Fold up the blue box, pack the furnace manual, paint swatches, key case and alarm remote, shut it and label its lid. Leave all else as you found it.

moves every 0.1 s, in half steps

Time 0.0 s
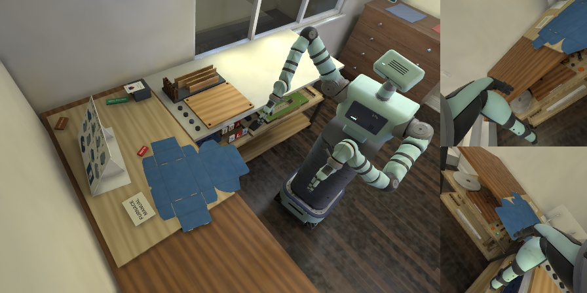C552 R589768517500600500430500429080t513490603i518589604m503590605e631671578 L632750405500600500570500571081t513510603i518411604m503411605e713742405

R504496501 L504496501
R503498497
R498504484499502502500e480526510
R491512469499504504500e463556523 L502498499
R488514464499506502500e455580533
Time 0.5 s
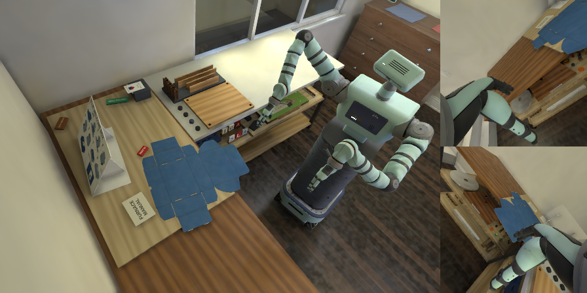C552 R588770512499600500428499430080t513490603i518589604m503590605e627677580 L632750404500600500570500571081t513510603i518411604m503411605e713742405

R489512470500510500500e459594539
R495506481501510498500
R500500492501506498500
hold
hold
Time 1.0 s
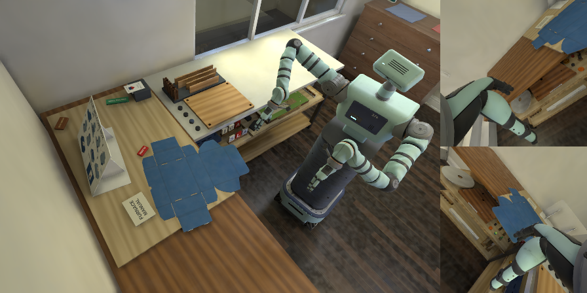C552 R586772508500600500424501434080t513490603i518589604m503590605e621694587 L632750405500600500570500571081t513510603i518411604m503411605e713742405

hold
hold
hold
R503496503
R496496495499502502500t500501500i500499500m500499500e491556519 L511500495500502500500
R486498481498504501500e480638531 L528510482499506502500
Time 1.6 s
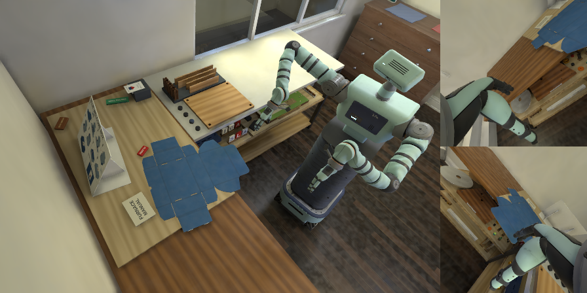C552 R585772507500600500424500435080t513490603i518589604m503589605e620698589 L633751404500600500571500571081t513510603i518411604m503411605e713742404

R479502469499504498500e471650508 L538518473499508502500e523518485
R476504461 L539520470501508502500e545524481
R474502453501504502500 L546522464499508502500
R462504438501506502500 L564534448499512502500
R449504423501508502500 L579542436499516502500
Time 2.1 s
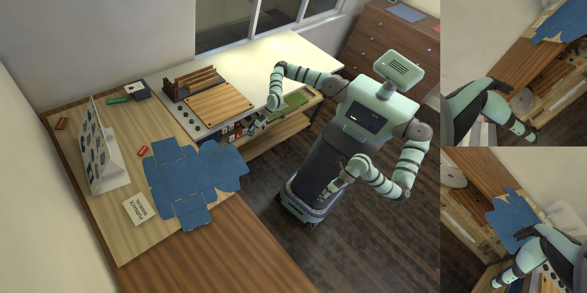C552 R575774493501600500421501439080t513491603i518588604m503589605e612728582 L647759392497600498578503563081t513510603i518411604m503411605e729750398

R445506416501508502500 L585546432497518503500
R442508414499508502500 L585546434497518503500
R443508416499508502500 L585544434499518502500
R443506416499510502500 L585544434499518504500
R442506419499510502500 L585546434497518505500e591526512
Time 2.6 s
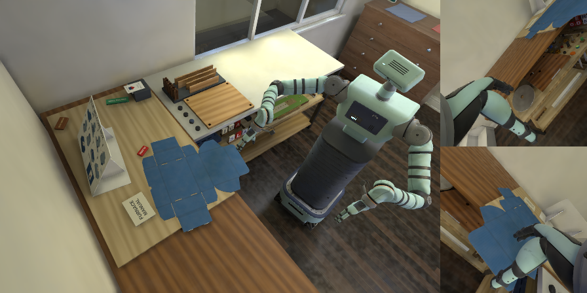C552 R559777469502600501417502445080t513491603i518588604m503589605e604741554 L670773373493600497587508548081t513510603i518411604m503411605e759759395

R448506427499508504500 L577542441497516503500e575520514
R470504459 L546524464e540508507
R489500491 L516504489500502500500
L501496504
hold
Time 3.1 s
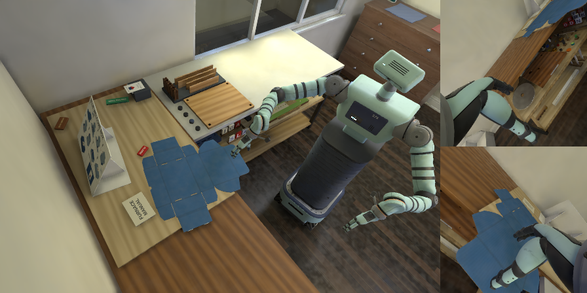C552 R553778461500600501415501447080t513491603i518588604m503589605e604742541 L678777367492600496590509543081t513510603i518411604m503411605e770762397

hold
hold
R502494501
R501492502 L502496501
hold
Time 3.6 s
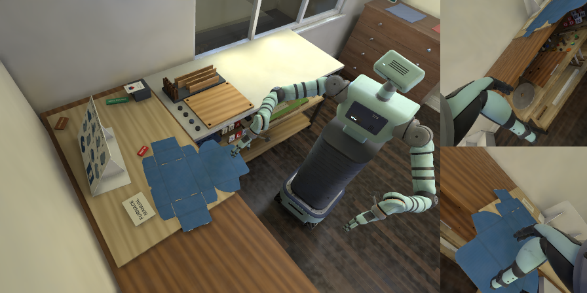C552 R553778461500600500415500447080t513491603i518588604m503589605e603742541 L678777367492600496590509543081t513510603i518411604m503411605e769762397

hold
L502496501
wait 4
B501500500
B505497501
B511493502
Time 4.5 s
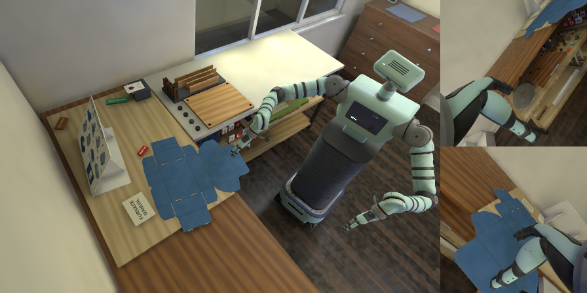C552 R553777460500600500415500447080t513491603i518588604m503589605e602742541 L678777367492600496590509543081t513510603i518411604m503411605e768762397

B518490503
B526486504
B533482505
B538479506
B543476506
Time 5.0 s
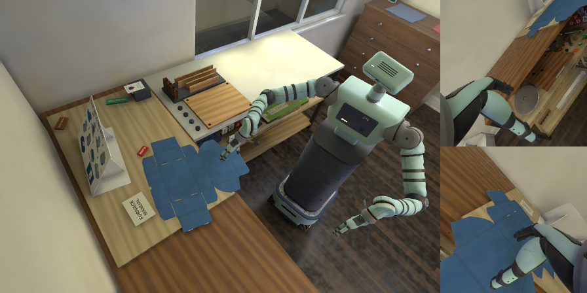C552 R539778453500600500416500446080t513491603i518588604m503589605e585742533 L665777361492600496589509544081t513510603i518411604m503411605e753762392

B548474507
B553471508
B556469509
B558468509
B560467509
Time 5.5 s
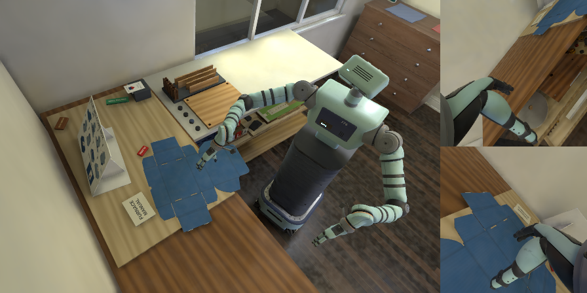C552 R509778438500600500418500443080t513491603i518588604m503589605e553742519 L639777350492600496588509547081t513510603i518411604m503411605e725762383

R503496503 B561467509
B561467509
B560468509
B558469509
B555470508
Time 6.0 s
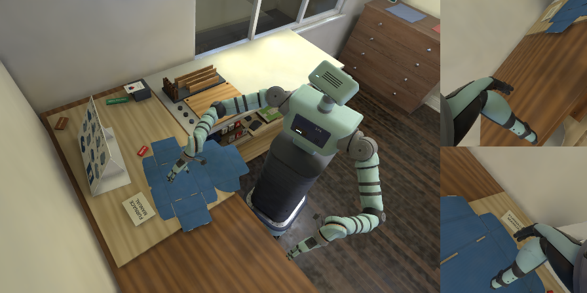C552 R476778419500600500420500440080t513491603i518588604m503589605e516742501 L608777335492600496586509550081t513510603i518411604m503411605e694762371

B551472508
B547474507
B542477506
B536480506
B530483505
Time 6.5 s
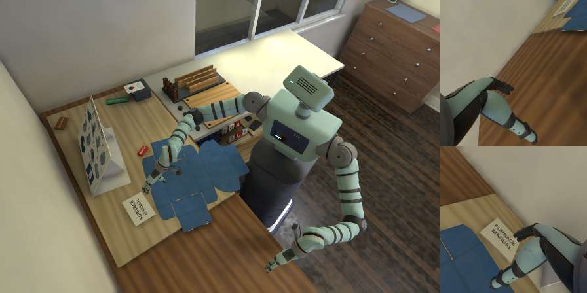C552 R449778403500600500421501438080t513491603i518588604m503589605e489742487 L584777323493600495585509552081t513510603i518411604m503411605e670762362

B523487503
B516491502
B509495502
hold
hold
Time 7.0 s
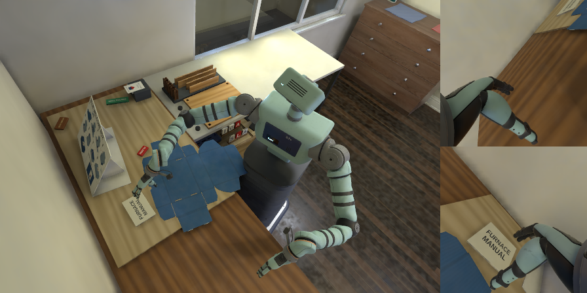C552 R440778397500600500422501437080t513491603i518588604m503589605e481742483 L576777319493600495584509553081t513510603i518411604m503411605e663762359

hold
hold
hold
hold
hold
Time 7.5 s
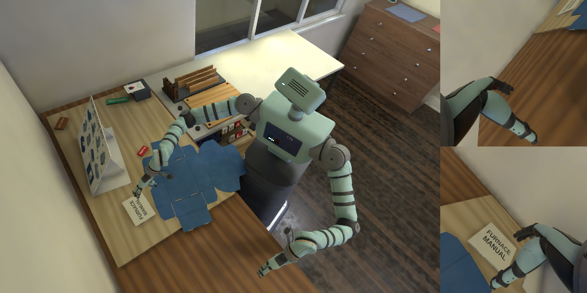C552 R440778397500600500422500437080t513491603i518588604m503589605e481742483 L576777319492600495584509553081t513510603i518411604m503411605e663762359

hold
hold
hold
hold
hold
R502494501 L501496502
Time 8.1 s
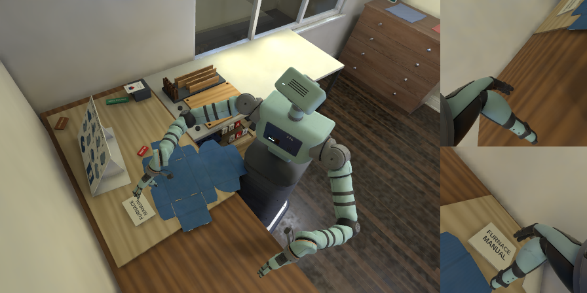C552 R441778397500600500422500437080t513491603i518588604m503589605e481742483 L576777319492600495584509553081t513510603i518411604m503411605e663762359

Re497504497 L501494502e496504495
Re495512495 Le497510488
R501496502e491518496 Le498514484
Re489520497 Le496516480
Re486520496 Le496518480
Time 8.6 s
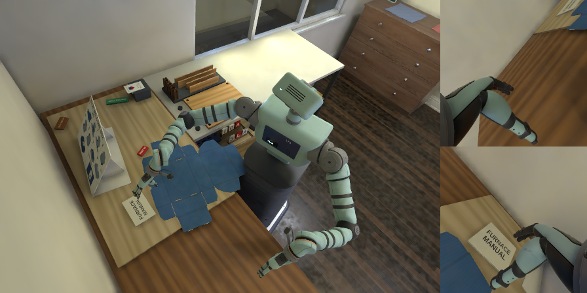C552 R441778397500600500422500437080t513491603i518588604m503589605e479746483 L576777319492600495584509553081t513510603i518411604m503411605e663764356

R502496501e488520495 Le496516480
Re490516494 L502496501e496512485
R502496501 Le495510491
hold
hold
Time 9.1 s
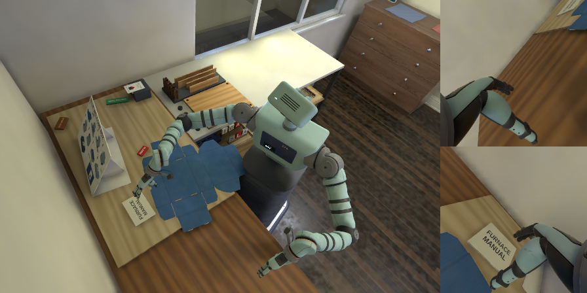C552 R441778397500600500422500437080t513491603i518588604m503589605e477749483 L576777319492600495584509553081t513510603i518411604m503411605e663767353

hold
hold
hold
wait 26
Ri500501500
Rt500496499i500505498m500502499
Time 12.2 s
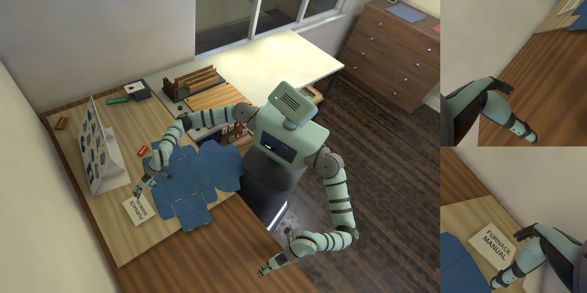C552 R441778397500600500422500437080t513491603i518589604m503589605e477749483 L576777319492600495584509553081t513510603i518411604m503411605e663767353

Rt500489495i500512494m500508496
Rt499484491i500517489m500515492
Rt498484488i500517488m500517489
Rt500488490i500511491m500513491
Rm500508493
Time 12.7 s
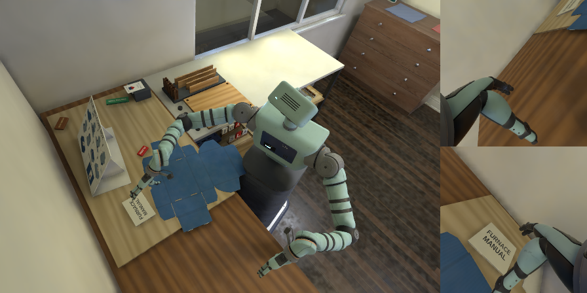C552 R441778397500600500422500437080t512470591i518609591m503608594e477749483 L576777319492600495584509553081t513510603i518411604m503411605e663767353

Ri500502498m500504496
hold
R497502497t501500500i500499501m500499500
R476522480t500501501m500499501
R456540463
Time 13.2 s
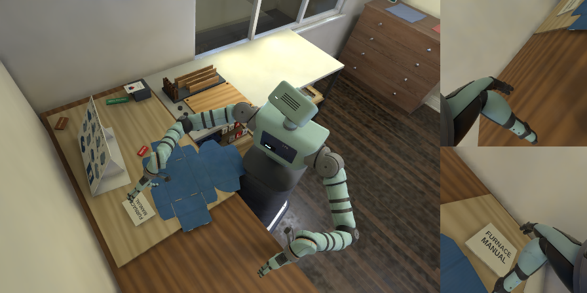C552 R438780395500600500422501437080t513469590i518609591m503609591e477750480 L576777319492600495584509553081t513510603i518411604m503411605e663767353

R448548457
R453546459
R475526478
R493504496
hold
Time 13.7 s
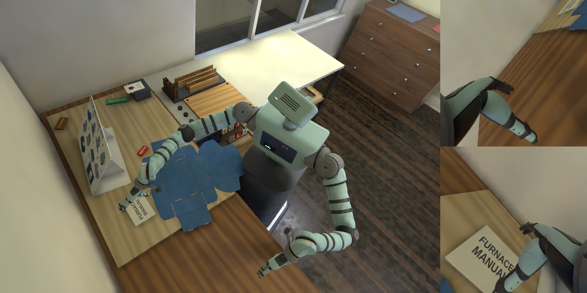C552 R429790387501600501422501437080t512470590i518609591m503609592e481752468 L576777318492600495584509553081t513510603i518411604m503411605e663767353

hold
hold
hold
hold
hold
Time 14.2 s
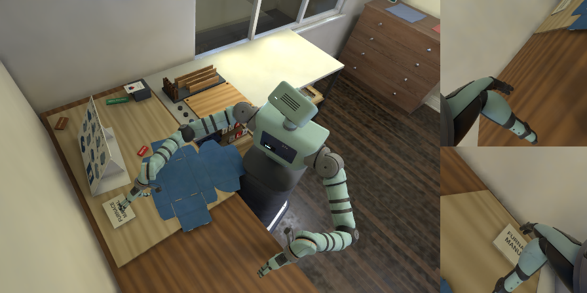C552 R429790387500600500422500437080t512470590i518609591m503609592e481752468 L576777319492600495584509553081t513510603i518411604m503411605e663767353

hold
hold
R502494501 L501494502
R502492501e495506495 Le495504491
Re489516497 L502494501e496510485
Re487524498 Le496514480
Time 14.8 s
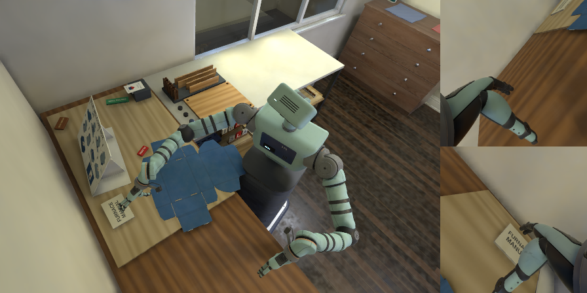C552 R429789387500600501422500437080t512470590i518609591m503609592e479754468 L576777319493600495584509553081t513510603i518411604m503411605e663768351

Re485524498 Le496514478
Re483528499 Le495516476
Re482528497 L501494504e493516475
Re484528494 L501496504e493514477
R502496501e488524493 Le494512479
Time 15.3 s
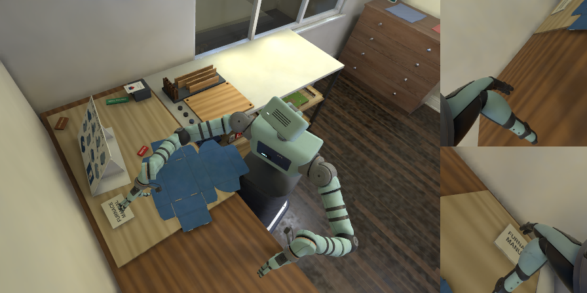C552 R429789387500600500422500437080t512470590i518609591m503609592e475761469 L576777319492600495584509553081t513510603i518411604m503411605e662772345

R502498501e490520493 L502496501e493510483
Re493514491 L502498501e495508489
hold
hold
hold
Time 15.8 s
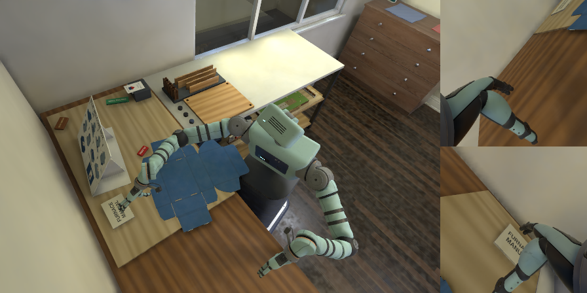C552 R429789386500600500422500437080t512470590i518609591m503609592e473764469 L576777319492600495584509553081t513510603i518411604m503411605e662773343

hold
hold
R463502494
R432502488499502498500
R454500492
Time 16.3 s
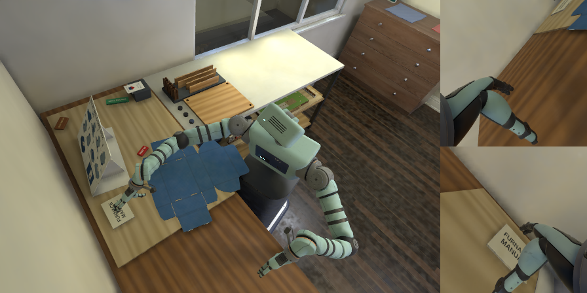C552 R421790385501600500422501438080t512470590i518609591m503609592e474762463 L576777319492600495584509553081t513510603i518411604m503411605e662773343

hold
R501496504501500502500
hold
hold
R505498503 L505498503 B502499500
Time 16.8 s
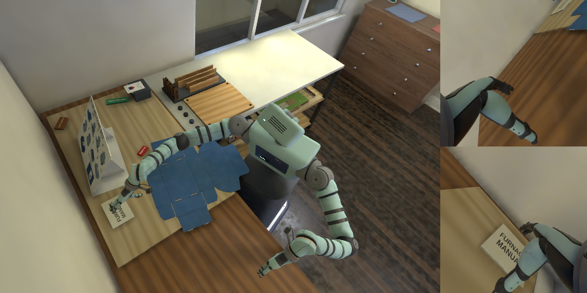C552 R419790385501600501422501438080t512470590i518609591m503609592e474762462 L576777319492600495584509553081t513510603i518411604m503411605e662773343

R510498507 L510498507 B505498500
R514498513 L513498511 B508498500
R518500513 L516498514 B510497500
R520498513 L521498515 B512496500
R521498517 L521498515 B512496500
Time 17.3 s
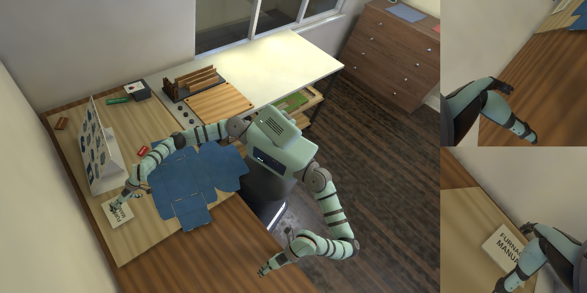C552 R419790385501600501422501438080t512470590i518609591m503609592e469763464 L576777319492600495584509553081t513510603i518411604m503411605e663773342

R519498515 L518496513 B511497500
R516496512 L516496514 B509497500
R513494509 L513496509 B506498500
hold
hold
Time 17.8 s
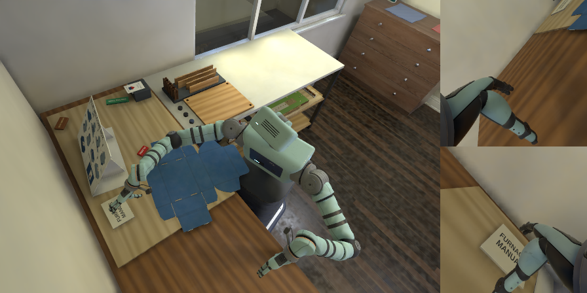C552 R419790385501600501422501438080t512470590i518609591m503609592e465764466 L576777319492600495584509553081t513510603i518411604m503411605e663772341

hold
hold
hold
R470498498
R442496494500502500500
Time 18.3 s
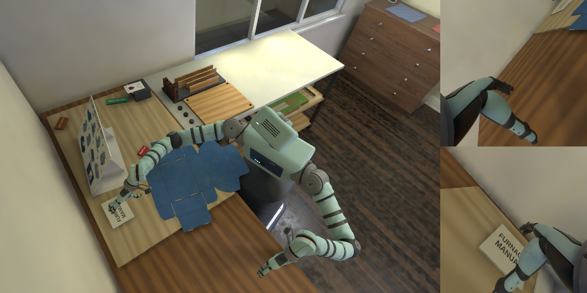C552 R416790384501600501422502438080t512470590i518609591m503609592e465764464 L576777319492600495584509553081t513510603i518411604m503411605e663772341

R433496492
R438496493499502502500
R462496496
hold
hold
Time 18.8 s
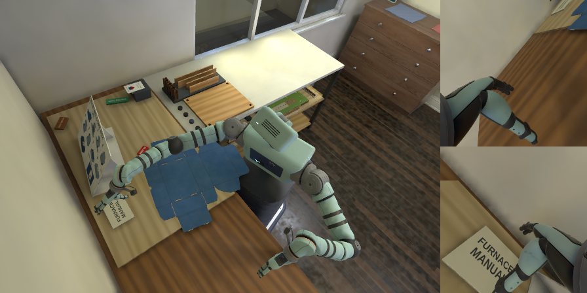C552 R403790382501600500421501439080t512470590i518609591m503609592e467759453 L576777319492600495584509553081t513510603i518411604m503411605e663772341

hold
hold
hold
hold
R505496503
hold
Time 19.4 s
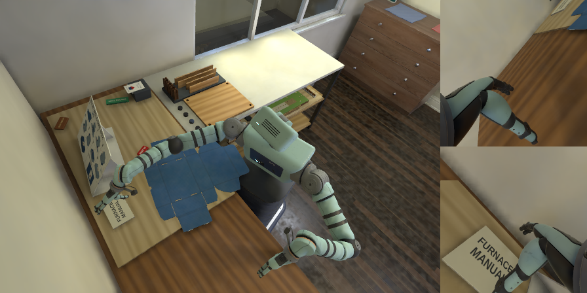C552 R404790382501600500421501439080t512470590i518609591m503609592e467759454 L576777319492600495584509553081t513510603i518411604m503411605e663772341

hold
hold
R503494503 L502494501
R503492503e497506497 Le496502493
Re491518496 L501494504e494506487
Re487528498 L501496502e493508481
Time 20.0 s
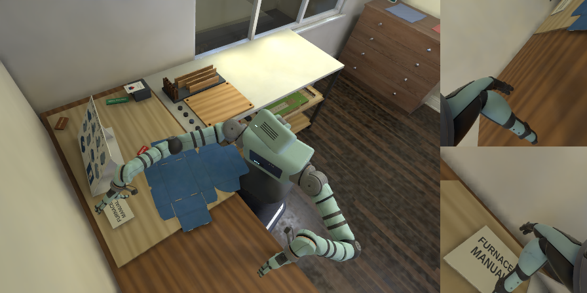C552 R404790383501600501421501439080t512470590i518609591m503609592e466761454 L576777319492600495584509553081t513510603i518411604m503411605e663772339

Re485528498 Le495508481
R502496501e486526496 L502496501e495508483
R503496503e490522494 L503496503e494508487
R503496503e495514491 L503498503e493508491
R503496503e499506490
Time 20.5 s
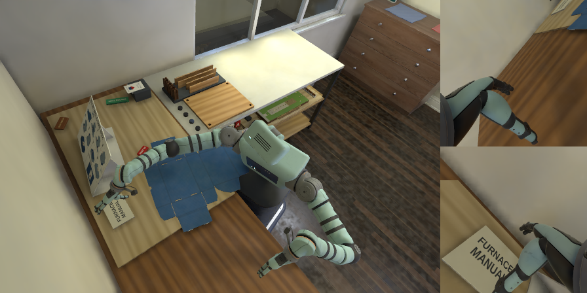C552 R403790382501600500421501439080t512470590i518609591m503609592e462768455 L576777319492600495584509553081t513510603i518411604m503411605e663773336

L501496502
hold
hold
hold
R505524503
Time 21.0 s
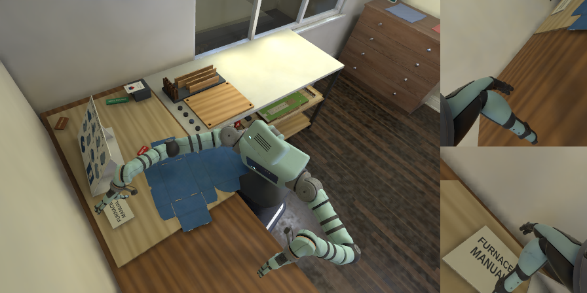C552 R404790383501600500421501439080t512470590i518609591m503609592e462768455 L576777319492600495584509553081t513510603i518411604m503411605e663773335

R507552502
R507562502
R507558502
R505540503
R503522503
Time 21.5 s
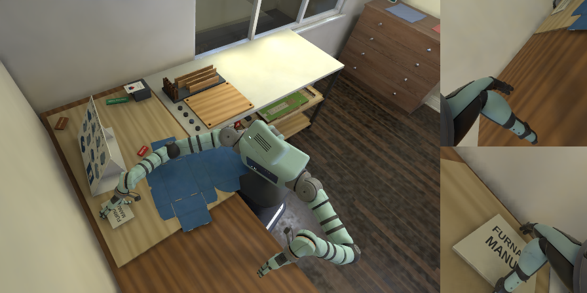C552 R405805383501600501421501439080t512470590i518609591m503609592e463776458 L576777319492600495584509553081t513510603i518411604m503411605e663773335

hold
hold
R501496502t500502502i500496503m500497502 L502498501
Rt500504504i500494505m500495504
R502498501i500494505
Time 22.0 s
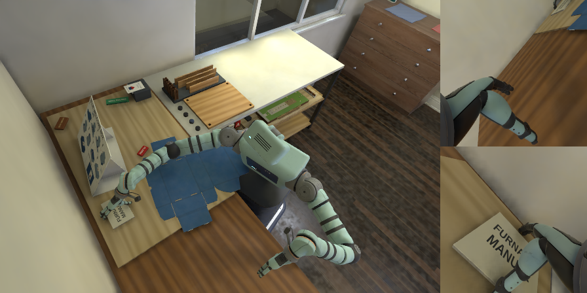C552 R405806383501600500421501439080t512472593i518605595m503606595e463776458 L576777319492600495584509553081t513510603i518411604m503411605e663773335

Rt500503503i500495504m500496504
Rt501502501i500497502m500496503
Rt501502501
Rt500503501
Rt500501500i500497501m500497501
Rt500505503i500492504m500495502
Rt500509505i500489505m500493503
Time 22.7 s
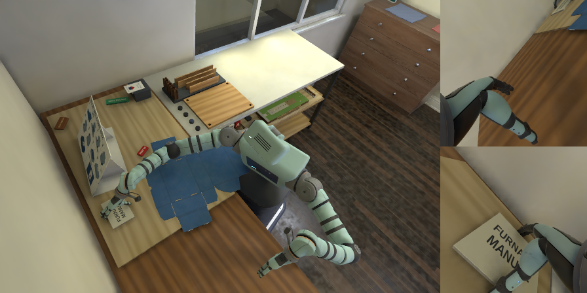C552 R405806383500600500421500439080t513477596i518599598m503605597e463777458 L576777319492600495584509553081t513510603i518411604m503411605e663773335

Rt500511505i500489505m500492503
Rt500507503i500492503m500494502
Ri500492503
Rt500506502i500491503m500495502
Rt500508503i500490504m500494502
Rt500509504i500489505m500494503
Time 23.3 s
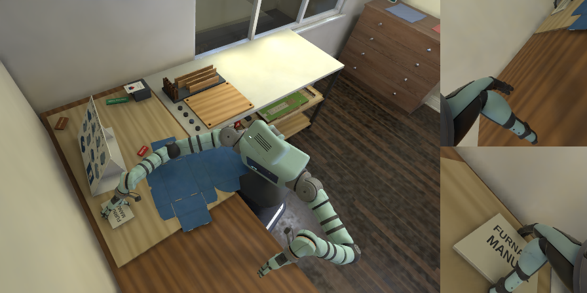C552 R405805382500600500421500439080t513481598i518597600m503601598e463776458 L576777319492600495584509553081t513510603i518411604m503411605e663773335

Rt501510504i500488504m500493503
Rt501511504i500487504
Rt501512504i500487505m500492503
R503500503
R503492503
R502480508
R503456524i499486504m500497501
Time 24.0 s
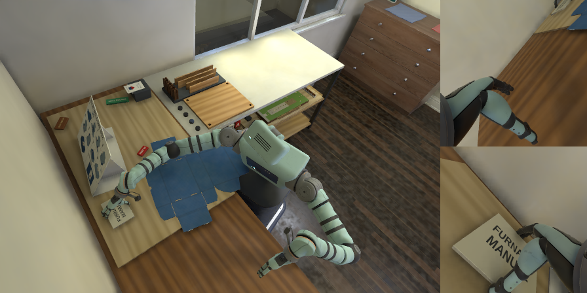C552 R405804383500600500421500439080t513482599i518596601m503596601e463776458 L576777318492600496584509553081t513510603i518411604m503411605e663773335

R505438546
R509454574
R510480595
R509494604
R507496606t499512504
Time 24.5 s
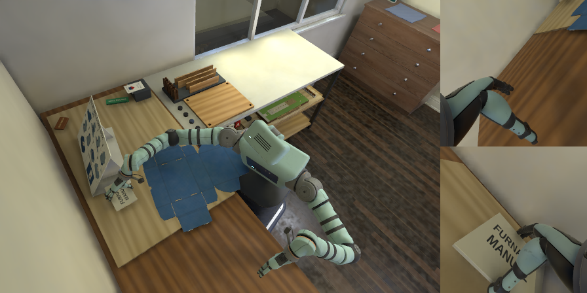C552 R406796403500600500421500439080t514482599i518596600m503596601e461773479 L576777319492600495584509553081t513510603i518411604m503411605e663773335

R509496606
R509496606
R509496606
R510496607
R509496606
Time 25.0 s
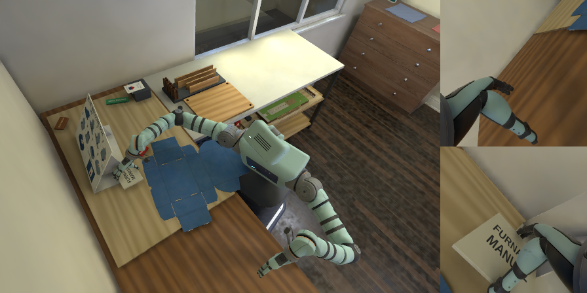C552 R408795432500600500421500439080t513482599i518596601m503596601e467762508 L576777319492600495584509553081t513510603i518411604m503411605e663774335

R511496603502498499500m501499500e536494569
R512496602e533536559
R509496606
R507498606
R509496606
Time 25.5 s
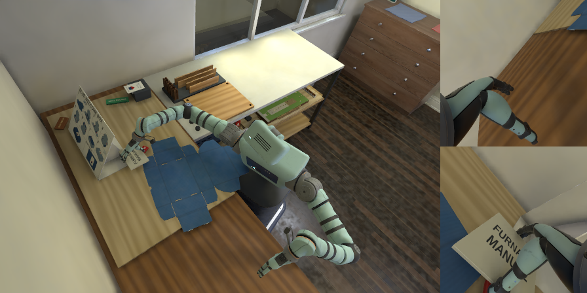C552 R410795460500600500422500438080t513482599i519596601m504596600e478771525 L576777319492600495584509553081t513510603i518411604m503411605e663774335

R512496607
R509496606
R509496604
R509496604
R509496606502500499500t501513504i499486504
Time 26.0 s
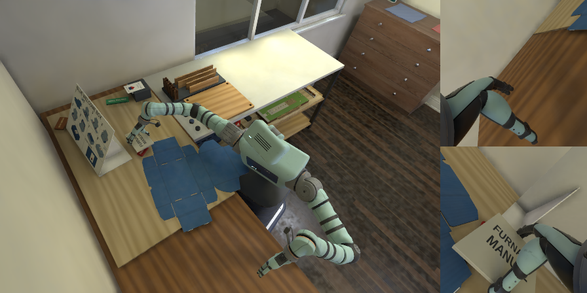C552 R412795489500600500422500438080t513482599i518596601m504596600e489779535 L576777319492600495584509553081t513510603i518411604m503411605e662774335

R511496605
R511498605
R510504601
R507528583502500499500
R506548559e512534497
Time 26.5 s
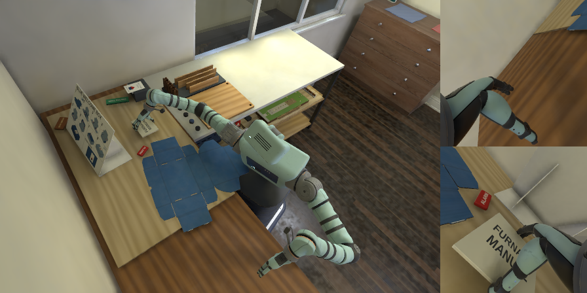C552 R414798515500600500422500437080t513482599i518595600m504596600e497782540 L576777319492600495584509553081t513510603i518411604m503411605e662774335

R504538530t501513504i498485505m499500500
R503518510
R503508503500500500500
R502504501
R502502499
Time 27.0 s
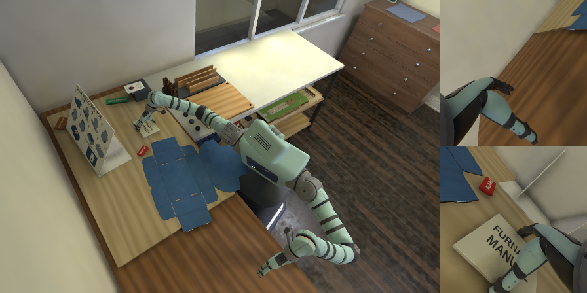C552 R414805519500600500422500437080t514482599i517596601m503597600e498787539 L576777319492600495584509553081t513510603i518411604m503411605e662774335

hold
hold
R500496500500500500500
Rt499513504i500484505m501500500
hold
